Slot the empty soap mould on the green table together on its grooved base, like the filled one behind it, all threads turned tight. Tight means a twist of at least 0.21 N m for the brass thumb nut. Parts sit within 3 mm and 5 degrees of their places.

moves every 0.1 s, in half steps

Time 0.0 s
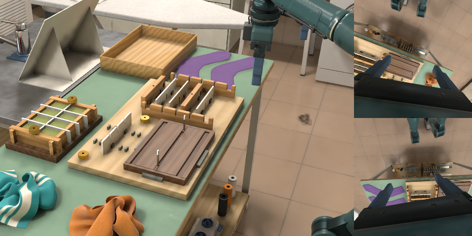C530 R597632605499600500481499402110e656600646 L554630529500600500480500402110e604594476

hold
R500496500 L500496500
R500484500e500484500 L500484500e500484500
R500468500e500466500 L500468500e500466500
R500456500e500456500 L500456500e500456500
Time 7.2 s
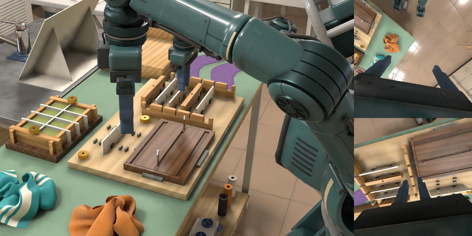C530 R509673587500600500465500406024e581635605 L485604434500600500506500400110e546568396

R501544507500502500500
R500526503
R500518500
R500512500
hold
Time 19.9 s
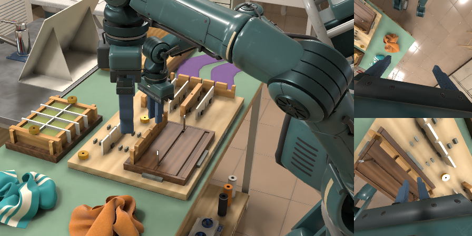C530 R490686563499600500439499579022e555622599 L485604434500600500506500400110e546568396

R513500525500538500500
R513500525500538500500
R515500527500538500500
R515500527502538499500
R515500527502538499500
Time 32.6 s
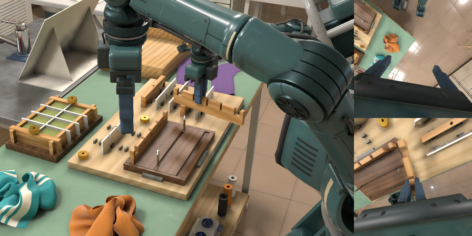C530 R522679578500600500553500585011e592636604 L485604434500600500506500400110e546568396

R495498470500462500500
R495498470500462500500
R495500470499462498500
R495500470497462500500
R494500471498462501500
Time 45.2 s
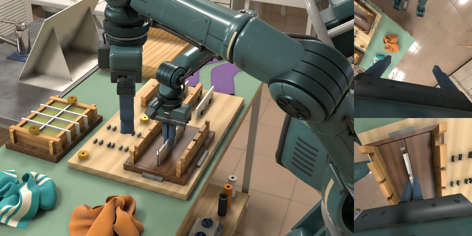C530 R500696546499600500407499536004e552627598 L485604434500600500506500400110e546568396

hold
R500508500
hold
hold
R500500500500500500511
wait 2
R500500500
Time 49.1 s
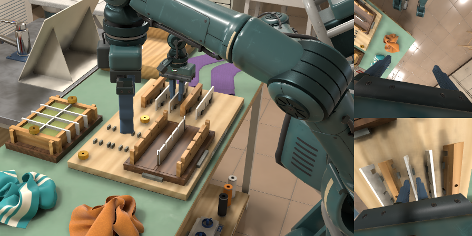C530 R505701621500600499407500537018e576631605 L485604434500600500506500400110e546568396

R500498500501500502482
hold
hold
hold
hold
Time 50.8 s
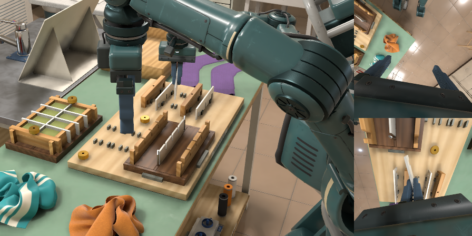C530 R504678602500600500400500502004e579630605 L485604434500600500506500400110e546568396

R498502429500462500500
R499500430500462500500
R498500429497462500500
R496500430499462498500
R497500432500462500500
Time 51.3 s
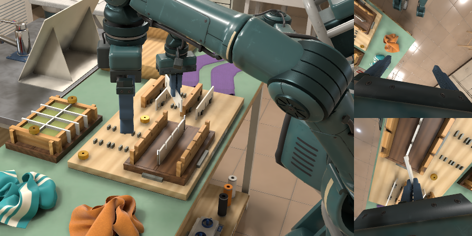C530 R503678584500600500406500467004e576629605 L485604434500600500506500400110e546568396

R497500432500462500500
R498500429498462501500
R499500430498462501500
R498500429500462500500
R496498430499462498500
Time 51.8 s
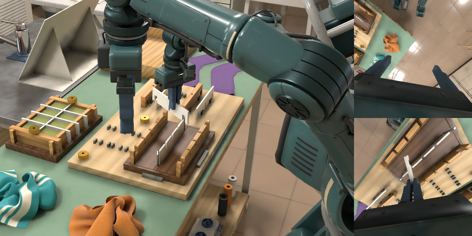C530 R503678566499600500421500439004e568629603 L485604434500600500506500400110e546568396

R497498432499462498500e458490491 Le500500500
R499500430500462500500e458486488
R497500432500462500500
R499500430500462500500
R497502432498462501500
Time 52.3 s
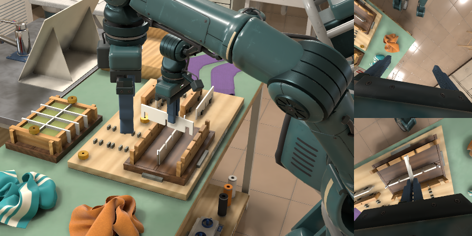C530 R502678546500600500451500413004e556626600 L485604434500600500506500400110e546568396

R498510444498470501500
R498518460499478498500
R500522479
R499522493
R500518500
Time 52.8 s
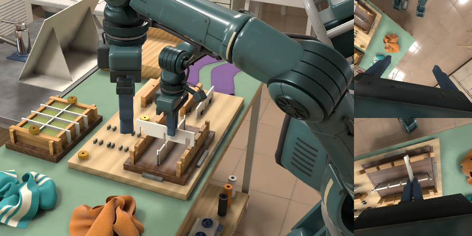C530 R502683539500600500463500407004e549627597 L485604434500600500506500400110e546568396

R500510500
R500506500
R500502500
hold
hold
R500502500501498502500
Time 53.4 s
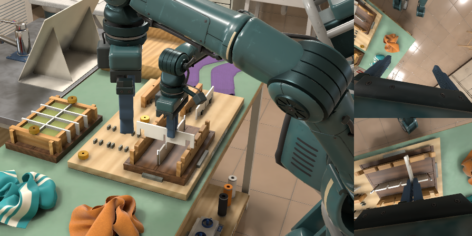C530 R502684539500600500463500407004e549627597 L485604434500600500506500400110e546568396

R503506500501496502500
R504514499
R503522500
R500526500
R498526501
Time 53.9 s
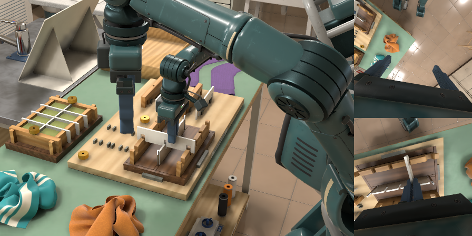C530 R502688539500600500464500407004e549628597 L485604434500600500506500400110e546568396

R500526500
R500522500
R500518500
R500518500
R500518500
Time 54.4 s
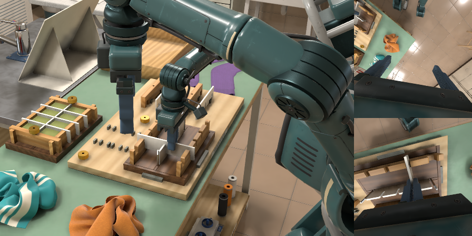C530 R502694539500600500464500407004e549630597 L485604434500600500506500400110e546568396

R500516500
R500514500
R500512500
R500512500
hold
hold
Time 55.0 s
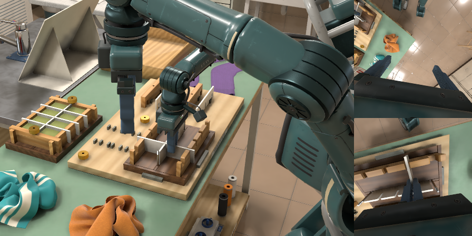C530 R502696539500600500464500407004e548631597 L485604434500600500506500400110e546568396

R498502501500500500511
hold
hold
hold
R502486499
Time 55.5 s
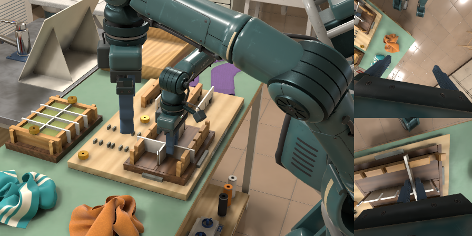C530 R502696539500600500464500407015e548631597 L485604434500600500506500400110e546568396

R502464499
R500446513498506501500
R497442534500518500503
R494454555500528500500
R493478566500534500500
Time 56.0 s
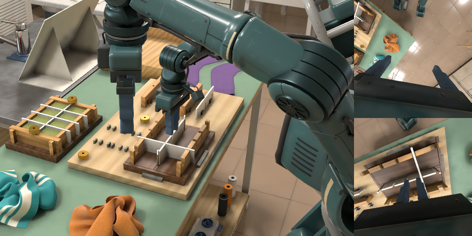C530 R501684547499600500451499413018e554628599 L485604434500600500506500400110e546568396

R492494572500538500500
R492502572500538500500
R492502572500538500500
R492500575500538500500
R492500575500538500500
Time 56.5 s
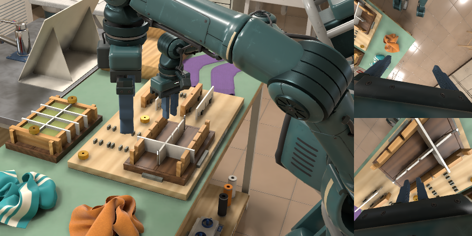C530 R499684567499600499423499436018e565629603 L485604434500600500506500400110e546568396

R492500572502538499500
R492500572503538500500
R492500572501538502500
R492500572500536500500
R492500572500536500500
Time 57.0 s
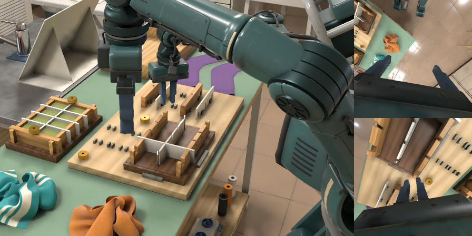C530 R497684586500600500406500466018e570629604 L485604434500600500506500400110e546568396

R492500572500538500500
R492500572500538500500
R492500572500538500500
R494500573501538502500
R492500572503538500500
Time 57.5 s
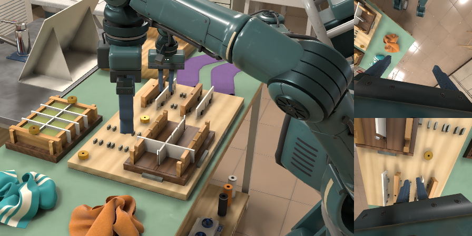C530 R496684606499600500400499502018e571629604 L485604434500600500506500400110e546568396

R491500573502538499500
R491500570500536500500
R492502572501538502500
R495516562501532502500
R495538541500520500500
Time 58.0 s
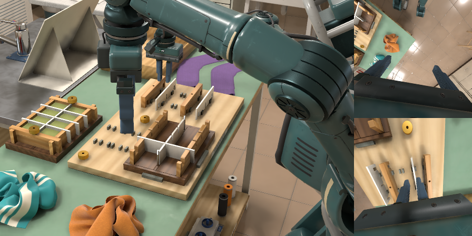C530 R494686623499600500406500533018e567630603 L485604434500600500506500400110e546568396

R498546523500512500500
R498536510
R498522501
R499514498
R500508500
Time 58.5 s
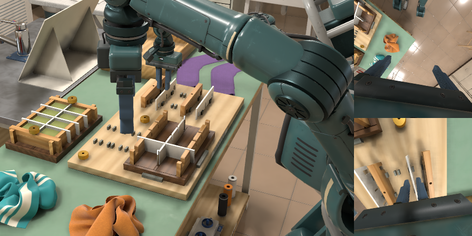C530 R493694625499600500407499536018e565631603 L485604434500600500506500400110e546568396

hold
hold
hold
R503514500502500499500
R504528502
R501536502
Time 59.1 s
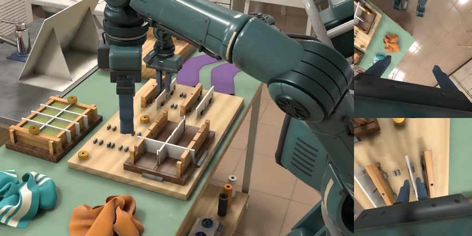C530 R494697626500600500407500536018e565631603 L485604434500600500506500400110e546568396

R500532500
R500520500
hold
hold
R502500499500500500482
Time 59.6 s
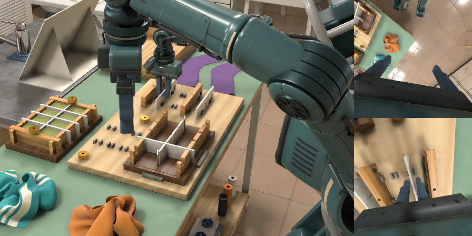C530 R494701626500600500407500536018e564632602 L485604434500600500506500400110e546568396

hold
R500500500
hold
hold
hold
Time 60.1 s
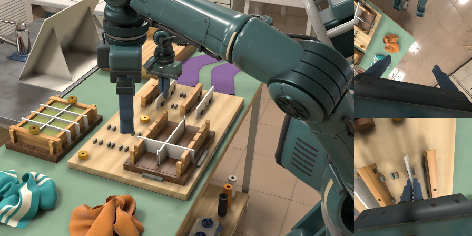C530 R494701626500600500407500536004e564632602 L485604434500600500506500400110e546568396

R500470500
R500438497500498500500
R501412489500492500500
R505406475500486500500
R508424457502476499500
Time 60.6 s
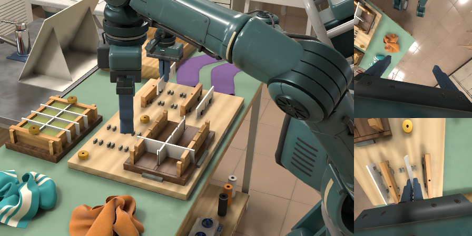C530 R494682622499600501404499529004e567630603 L485604434500600500506500400110e546568396

R509450443500466497500
R510478437499462498500
R511494436497462500500
R513500434499462498500
R510500434499462498500
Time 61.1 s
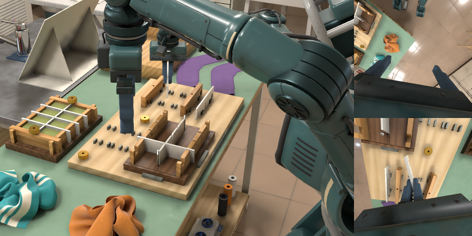C530 R497678605500600501400500494004e572629604 L485604434500600500506500400110e546568396

R510500434499462498500
R511502436500462500500
R511500436500462500500
R511500436497462500500
R511500436499462498500
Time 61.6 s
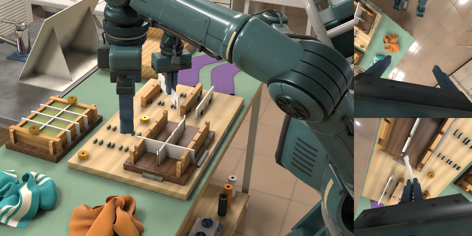C530 R500678587500600500409500459004e573629604 L485604434500600500506500400110e546568396

R511500436500462500500
R511500436500462500500
R511500436499462498500
R511500436499462498500
R511500436499462498500
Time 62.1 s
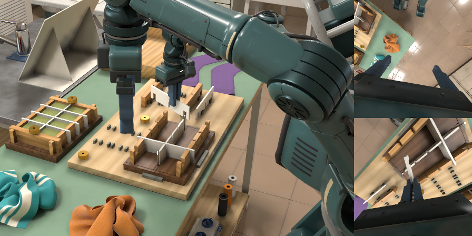C530 R503678570500600501429501430004e570629604 L485604434500600500506500400110e546568396

R511500436500462500500
R511500436500462500500
R511500436497462500500
R510502437497464500500e471494493 Le500500500
R509510448500470500500
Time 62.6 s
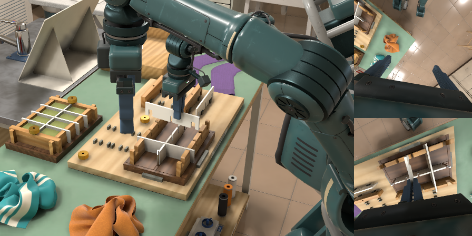C530 R506678553500600500457500410004e563629602 L485604434500600500506500400110e546568396

R506518464500478500500
R505524481499488498500
R502522493
R500516500
R500512500
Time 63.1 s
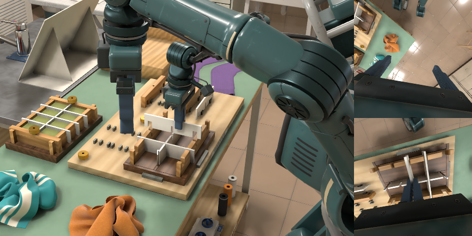C530 R507684549500600500464500407004e560630601 L485604434500600500506500400110e546568396

hold
hold
hold
R498502501501500502500
R498506504501500504500
R498514504
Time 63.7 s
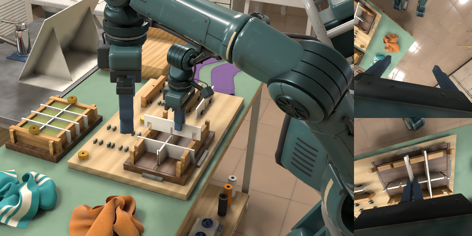C530 R507685549499600501464500407004e561630602 L485604434500600500506500400110e546568396

R498520501
R500524500
R500526500
R500524500
R500520500
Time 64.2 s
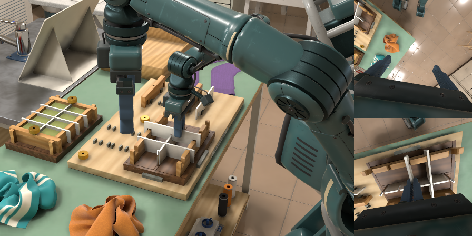C530 R507691550499600501464500407004e561631602 L485604434500600500506500400110e546568396

R500518500
R500518500
R500518500
R500516500
R500514500
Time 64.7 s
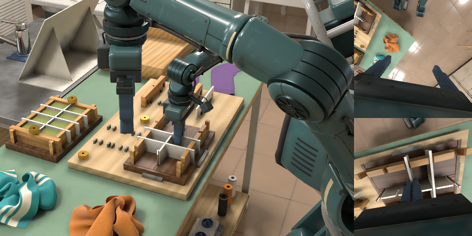C530 R507696550499600501464500407004e560632601 L485604434500600500506500400110e546568396

R500512500
R500510500
hold
hold
R498502501500500500511
hold
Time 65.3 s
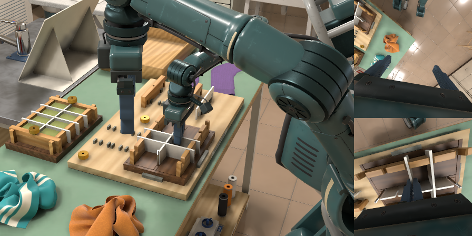C530 R506696550499600501464501407006e560632601 L485604434500600500506500400110e546568396

hold
hold
R502486499
R502462499
R503444510500506500500
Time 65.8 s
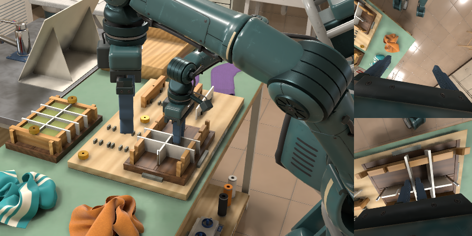C530 R506693550499600501464500407015e560632602 L485604434500600500506500400110e546568396

R509440526500518500503
R512454539500528500500
R514478548500534500500
R515496552500538500500
R517502554500538500500
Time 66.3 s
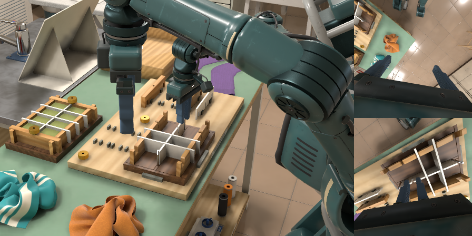C530 R510684560499600501441500419018e571630604 L485604434500600500506500400110e546568396

R515500552500538500500
R517500551500538500500
R517500551500536500500
R517500554500538500500
R517500554500538500500
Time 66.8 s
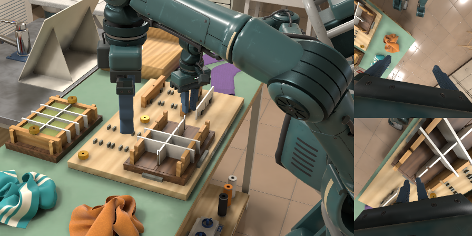C530 R514684574499600501417499445018e583628605 L485604434500600500506500400110e546568396

R517500551500538500500
R515500552500538500500
R515500552500538500500e531504500
R517500554500536500500
R517500551500536500500
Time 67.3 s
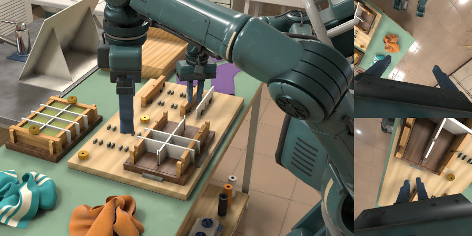C530 R519684589499600500403499477018e592628604 L485604434500600500506500400110e546568396

R518500553499538498500
R517500554500538500500
R517500554500538500500
R517500551500536500500
R515500552500538500500
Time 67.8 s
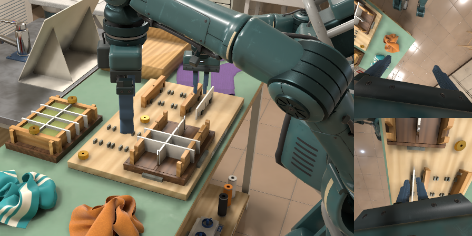C530 R523684603499600500401499512018e599627603 L485604434500600500506500400110e546568396

R515502552502538499500
R513514544502532499500
R510536531500522500500e503508500
R506546516500510500500
R502536506
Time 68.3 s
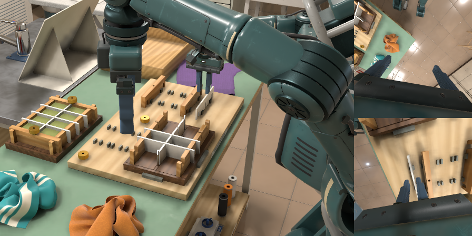C530 R526690613500600500407500536018e600628603 L485604434500600500506500400110e547568396

R500522500
R500514500
R500508500
R500504500
R499502498500502500500
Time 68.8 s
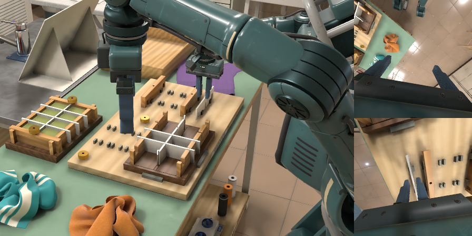C530 R526694613500600500407500536018e600628603 L485604434500600500506500400110e546568396

hold
R500500500500500500500
R502506499
R502520499
R502530499500502500500
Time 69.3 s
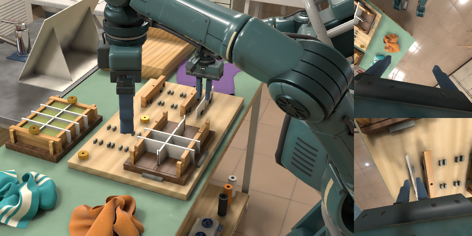C530 R526696613500600500407500536018e600627603 L485604434500600500506500400110e546568396

R500534500
R500526500
R500514500
hold
hold
R501498502500500500482
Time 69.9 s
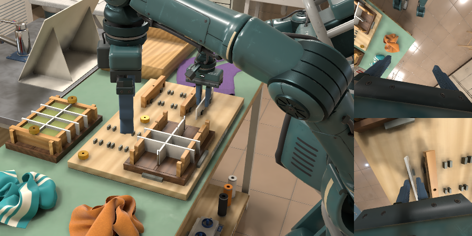C530 R526701613500600500407500537018e598627603 L485604434500600500506500400110e546568396

hold
R500500500
hold
hold
hold
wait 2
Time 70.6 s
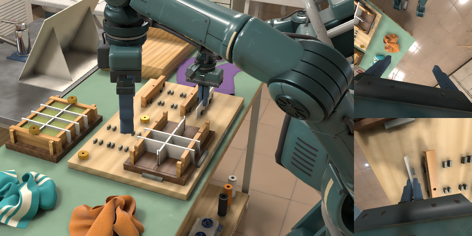C530 R527701613500600500407500537004e599627603 L485604434500600500506500400110e546568396

R500472500
R499438498500498500500
R497412490500492500500e509504498
R495404481500484500500e504508499
R491422471500476500500
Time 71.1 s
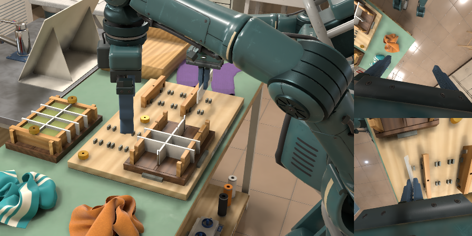C530 R526682610499600500404499529004e601628603 L485604434500600500506500400110e546568396

R489452462500466500500
R487478456500462500500
R485492455499462498500
R485500455499462498500
R487502456500462500500
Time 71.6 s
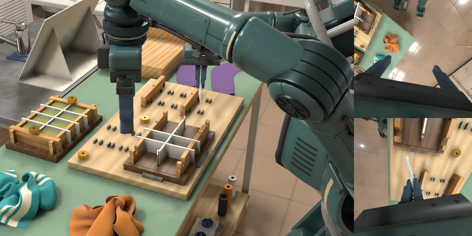C530 R522678598500600500400500495004e597628603 L485604434500600500506500400110e546568396

R487500456500462500500
R487500456500462500500
R487500456500462500500
R487500456500462500500
R487500456500462500500
